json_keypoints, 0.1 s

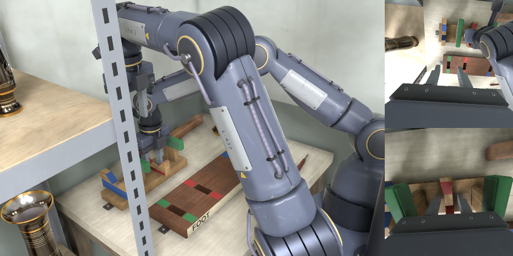R 606 21 41, 7 0 -100, 0 -100 0, 42. L 515 131 277, 0 0 -100, 0 -100 0, 42. Camera -107 615 653, 59 -65 -48, -76 -65 -6
{"right": {"points": [597.3, 22.1, 160.8, 606.2, 52.4, 41.0, 606.0, -9.5, 41.3]}, "left": {"points": [515.4, 132.1, 396.7, 515.3, 100.6, 276.9, 515.4, 162.4, 276.6]}}

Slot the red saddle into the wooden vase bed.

{"right": {"points": [597.0, 22.0, 160.2, 605.9, 32.5, 40.5, 605.8, 10.6, 40.6]}, "left": {"points": [515.3, 131.9, 396.8, 515.2, 100.6, 276.9, 515.3, 162.4, 276.6]}}
